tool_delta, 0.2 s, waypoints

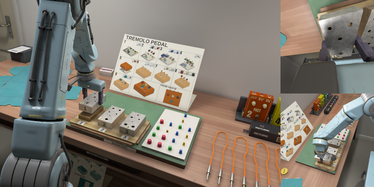R -187 484 840, -1 100 1, 92 1 -39, 59. Base. Camera 1441, 3 47 88, 100 -6 0

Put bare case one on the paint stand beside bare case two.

R488498501499499502490
